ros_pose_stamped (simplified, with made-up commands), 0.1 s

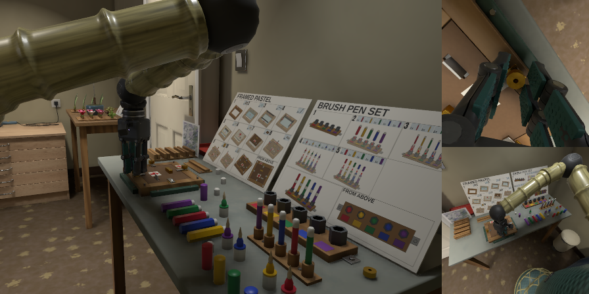R 571 46 853, 0 0 -100, -42 91 0, 24. Camera 161 -872 1124, 61 76 -21, 78 -62 2
pose: {position: {x: 0.5708, y: 0.0456, z: 0.8531}, orientation: {x: -0.213, y: 0.977, z: 0.002, w: 0.001}}
gripper: {position: 0.0240}

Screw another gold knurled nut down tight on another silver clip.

pose: {position: {x: 0.5709, y: 0.0454, z: 0.8529}, orientation: {x: -0.415, y: 0.910, z: 0.002, w: 0.000}}
